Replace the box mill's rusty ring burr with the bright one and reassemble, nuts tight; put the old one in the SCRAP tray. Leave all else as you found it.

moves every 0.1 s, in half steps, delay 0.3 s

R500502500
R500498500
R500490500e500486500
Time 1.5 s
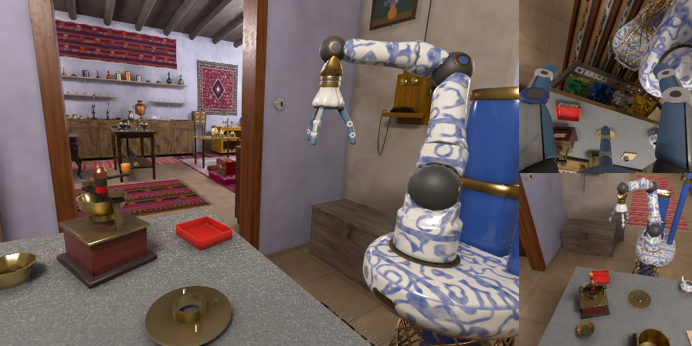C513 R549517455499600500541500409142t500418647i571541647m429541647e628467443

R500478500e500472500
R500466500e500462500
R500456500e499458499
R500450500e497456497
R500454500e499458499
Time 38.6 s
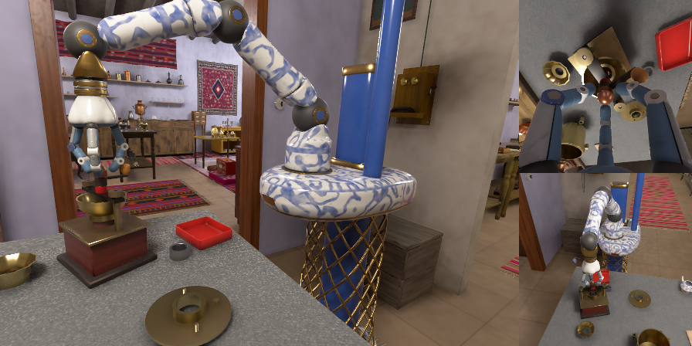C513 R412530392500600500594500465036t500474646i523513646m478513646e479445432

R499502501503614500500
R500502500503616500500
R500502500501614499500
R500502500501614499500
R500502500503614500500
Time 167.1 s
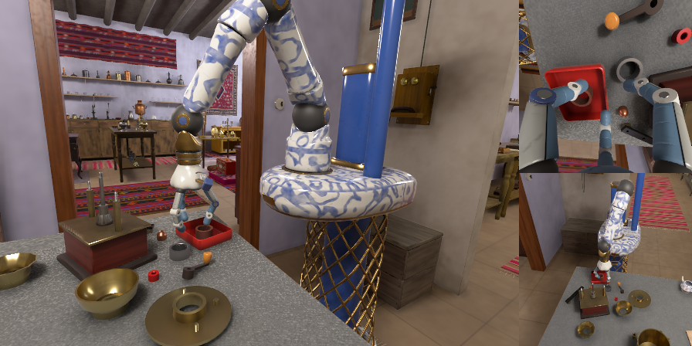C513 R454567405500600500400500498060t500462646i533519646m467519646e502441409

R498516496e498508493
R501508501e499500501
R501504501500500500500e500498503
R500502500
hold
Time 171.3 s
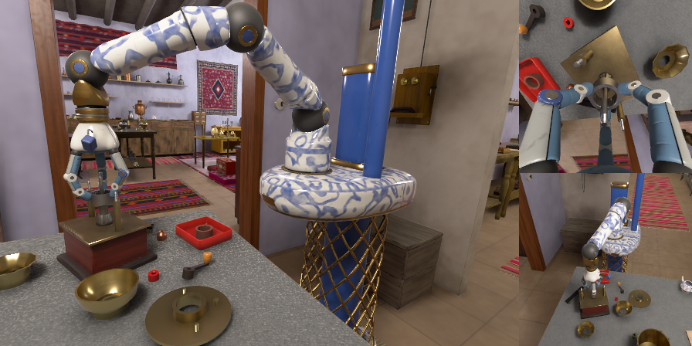C513 R412545392500600500401500511041t500472646i524514646m475514646e487457407

hold
hold
hold
hold
R501508501
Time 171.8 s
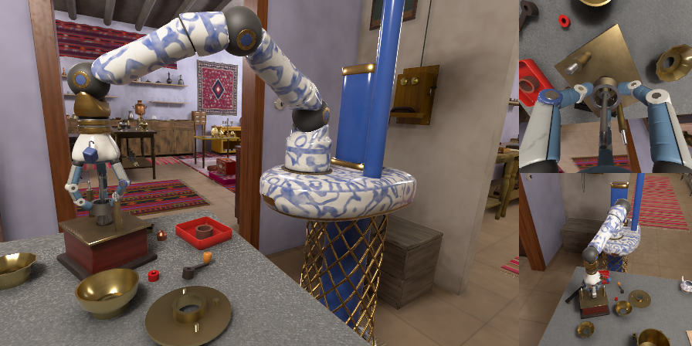C513 R412548392500600500401500511041t500472646i524514646m475515646e486457406

R501514501
R500520503
R500522503
R500524500
R500522500
R500514500
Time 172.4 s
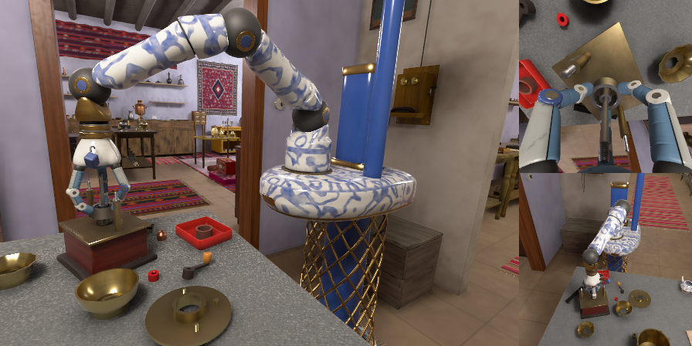C513 R412552392500600500401500511041t500472646i524514646m476515646e486459406

hold
Rm519488491
hold
Rt500512496i486491494m514491494
Rt500504499i495497499m505497499
Rt500499500i501500500m500501500
Rt500499500i501501500m499501500
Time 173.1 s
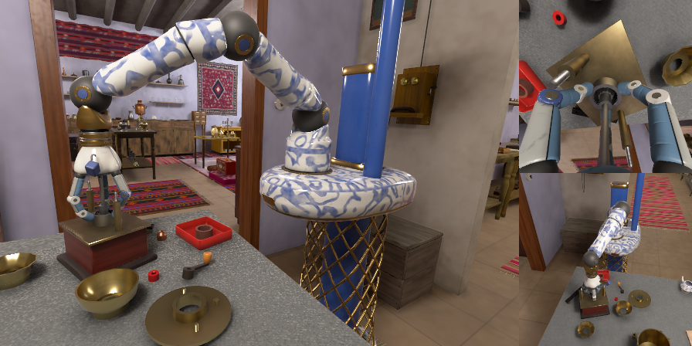C513 R412554392500600500401500510041t500472646i524514646m475515646e485460406

Rt500499500i501501500m499501500
Rt500498500i501501500m498501500
Rt500494500i505503500m495502500
Rt500494500i506503500m494503500
Rt500495500i505503500m496502500
Rm498501500
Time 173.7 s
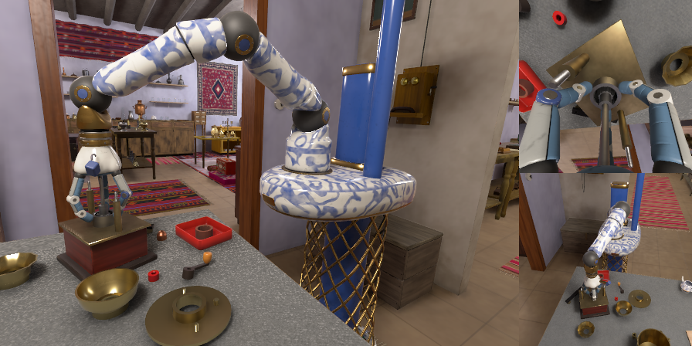C513 R412554392500600500401500510047t500468647i527516647m473517647e485460406

Rm499500500
hold
hold
R500484500
R500462500
R500438500
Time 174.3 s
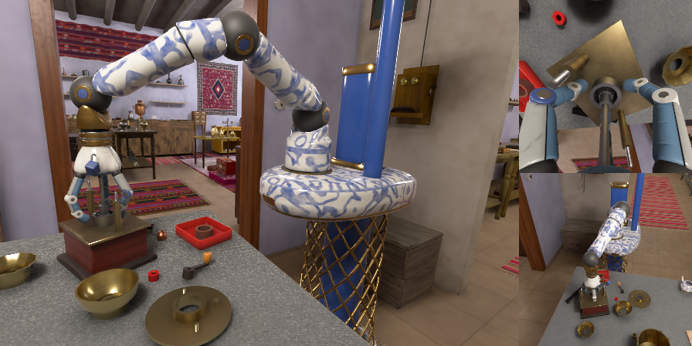C513 R412554392500600500401500510060t500462647i533519647m468519647e485460406

R500422500
R500418500
R501418496t500497500i502501500m497502500
R513412477500492500500t500492500i507504500m493504500e521474503
R526416451500484500500t500487500i512507500m488507500
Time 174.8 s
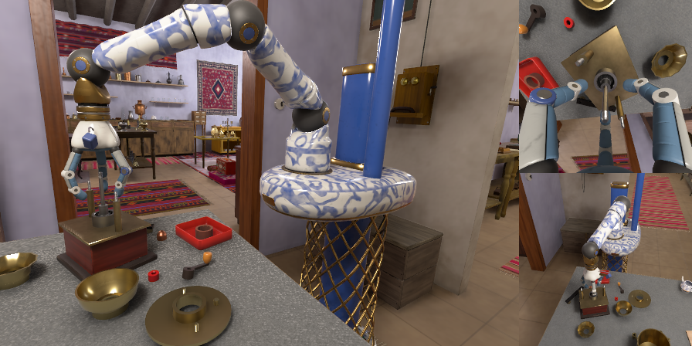C513 R412537392500600500401500511060t500462647i533519647m468519647e488452409

R543468420501480499500t500484500i515509500m486508500
R556526400501476499500t500483500i516509500m484509500
R558566395500474500500
R555582401499472499500
R547600419499472499500
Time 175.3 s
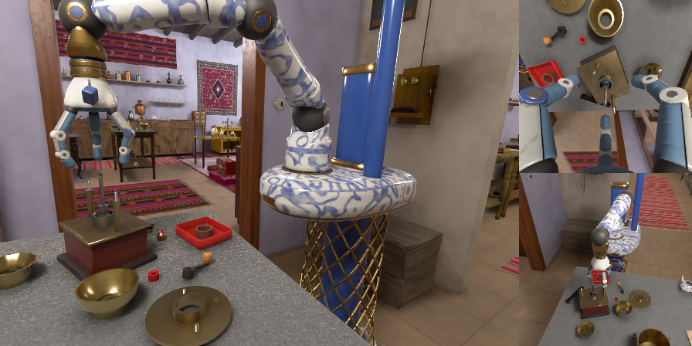C513 R421524376500600501400500496097t500443647i549528647m452528647e495449405

R539614430497474500500e509552457
R529622451497474500500
R518620468499474501500
R508594485499482501500
R504562496500490500500
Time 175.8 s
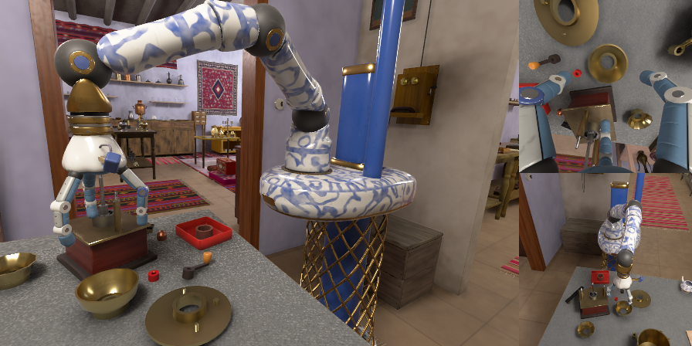C513 R433552355500600500404500471110t500437647i555531647m446531647e498463394

R501534501
R499516501
R499506501
hold
R500502500
